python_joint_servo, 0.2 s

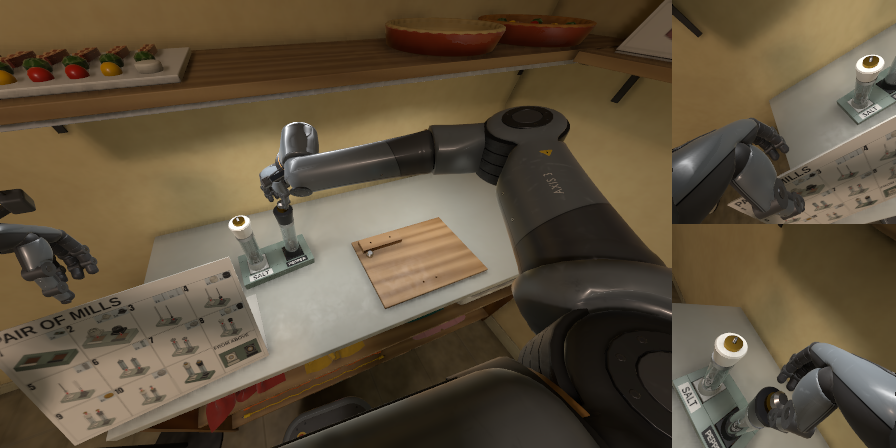R joints 88 52 -88 105 63 -48 54, 626 0 272, 1 0 -100, 86 51 1, 36, tips 16 21 123, 26 73 125, 6 72 125, -13 40 66. L joints 57 115 -56 114 -79 71 -145, 434 356 337, -34 -9 -94, -90 -26 35, 59, tips 17 -9 124, 27 -85 125, 6 -85 125, -16 -85 121. Torso joints 779. Base. Head -16 47. Camera 127 -22 683, 66 -19 -73, -28 -96 0
right.servo_j([1.528, 0.906, -1.538, 1.828, 1.105, -0.845, 0.937])
right.gripper.move(0.036)
right.move_thumb(0.016, 0.021, 0.123)
right.move_index(0.026, 0.073, 0.125)
right.move_middle(0.006, 0.072, 0.125)
right.move_ring(-0.013, 0.040, 0.066)
left.servo_j([0.995, 2.005, -0.971, 1.990, -1.379, 1.240, -2.536])
left.gripper.move(0.059)
left.move_thumb(0.017, -0.009, 0.124)
left.move_index(0.027, -0.085, 0.125)
left.move_middle(0.006, -0.085, 0.125)
left.move_ring(-0.016, -0.085, 0.121)
torso.move(0.779)
base.move(0.000, 0.000, 0.000)
head.move(-0.280, 0.820)

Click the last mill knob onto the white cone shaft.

right.servo_j([1.550, 0.948, -1.526, 1.890, 1.131, -0.862, 0.932])
right.move_thumb(0.017, 0.021, 0.123)
right.move_index(0.026, 0.074, 0.125)
left.servo_j([0.995, 2.005, -0.970, 1.992, -1.381, 1.241, -2.533])
left.gripper.move(0.060)
